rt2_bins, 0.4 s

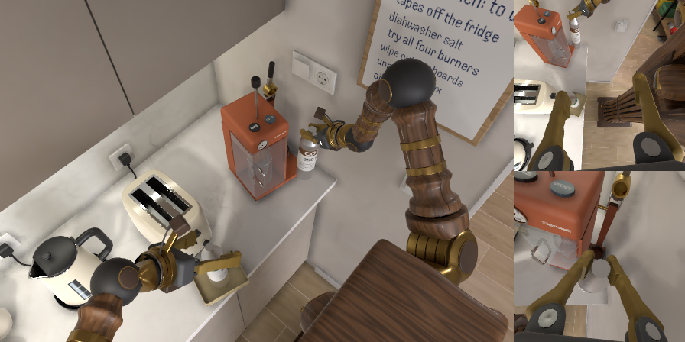R 508 -448 1199, 81 -12 -58, -15 -99 0, 18. L 372 55 1403, -7 -77 -64, -94 -16 29, 100. Camera 84 209 2101, 40 -41 -82, -74 -67 -4

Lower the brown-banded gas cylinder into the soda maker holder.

0 171 113 133 128 127 121 254 128 128 128 128 128 128 0
